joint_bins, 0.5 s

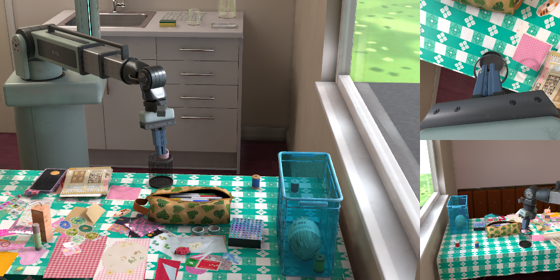R joints -39 91 84 83 -3 -79 -163, 612 434 115, 19 8 -98, 37 -93 0, 3. Camera 2239 443 828, -92 8 -39, 8 100 0

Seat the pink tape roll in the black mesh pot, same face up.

128 111 129 129 128 145 129 13
